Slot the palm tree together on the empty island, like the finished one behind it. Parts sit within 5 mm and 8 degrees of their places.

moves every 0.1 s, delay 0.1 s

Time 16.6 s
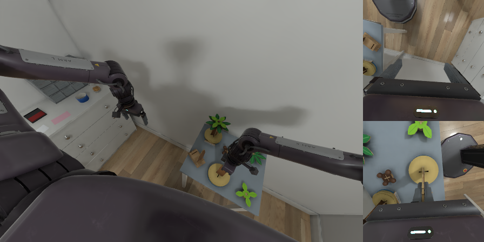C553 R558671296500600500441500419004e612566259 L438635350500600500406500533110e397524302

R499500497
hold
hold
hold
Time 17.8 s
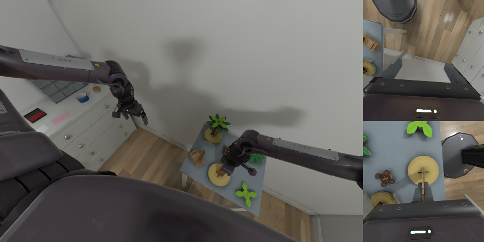C553 R558674296500600500441500419004e611568259 L438635350500600500406500533110e397524302

R500503498500500500530
R500502499
R500502499
hold
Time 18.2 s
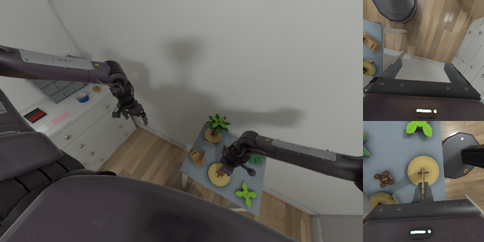C553 R558676296500600500441500419006e611569259 L438635350500600500406500533110e397524302

R501500499
hold
hold
hold
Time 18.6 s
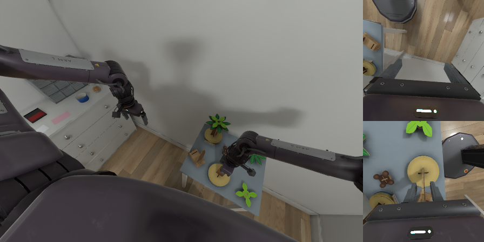C553 R558676296500600500441500419034e611569259 L438635350500600500406500533110e397524302

hold
hold
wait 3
R501489498
R500476498
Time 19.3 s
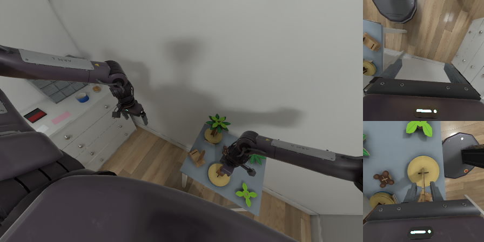C553 R558676296500600499441500419034e611569259 L438635350500600500406500533110e397524302

R500463499
R500454499e506476499
R496455501500496500500e502476503
R490461505500489500500e495474511
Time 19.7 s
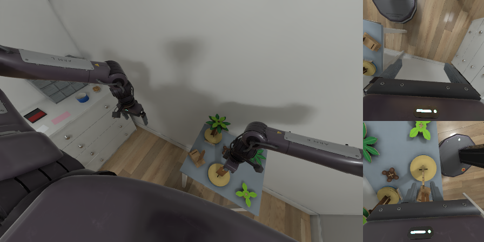C553 R558659296500600500441500419034e613562258 L438635350500600500406500533110e397524302

R481472511500479500500e486475521
R472483517500471500500e475482530
R467491520500466500500
R466495521500464500500
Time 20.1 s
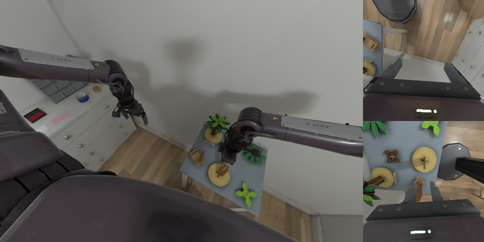C553 R548648302500600500473500404034e608551266 L438634350500600500406500533110e397524302

R466497520500464500500
R467498519500465500500
R470500517500468500500
R475503514500473500500e470496517
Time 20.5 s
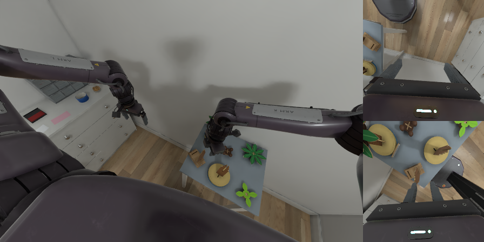C553 R533647312500600499527499404034e594549277 L438634350500600500406500533110e397524301

R483506510501481501500
R490508506501489501500
R497506501500495500500
hold
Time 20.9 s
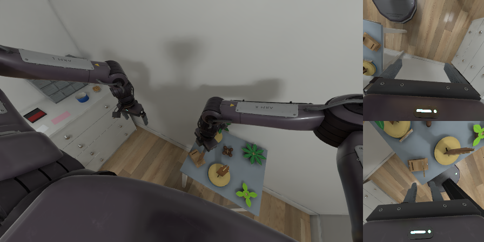C553 R527650316500600500550500413034e585549282 L438635350500600500406500533110e397524301

hold
hold
R500510498501499500500
R501522498
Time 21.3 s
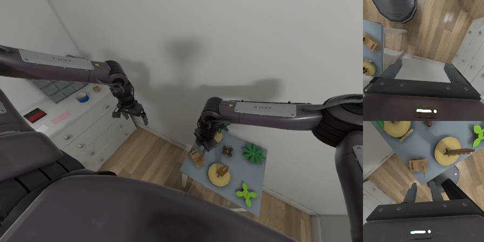C553 R526651316500600500551500414034e584549283 L438634350500600500406500533110e397524301

R502532497500498500500
R502537497
R501538497500498501500
R501535498501499500466
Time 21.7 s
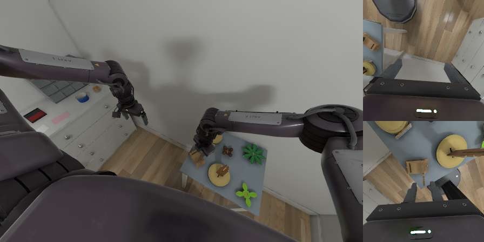C553 R527666315500600499553499415034e582557283 L438635350500600500406500533110e397524301

R501527498501500500500
R500518498e491509502
R501509499e495504501
R501502499e497502501
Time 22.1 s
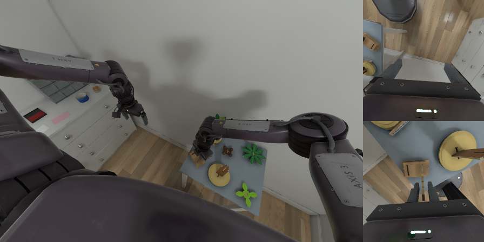C553 R527677315500600500554500416014e579564284 L438635350500600500406500533110e397524301

hold
hold
hold
hold
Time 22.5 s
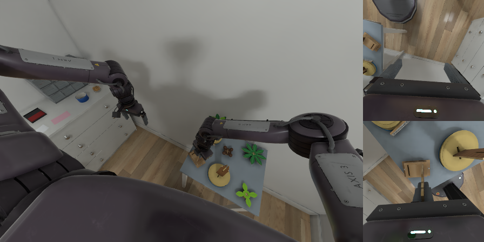C553 R527677316500600501553501415004e580564283 L438634350500600500406500533110e397524301

hold
R502488497
R502474497
R502458497
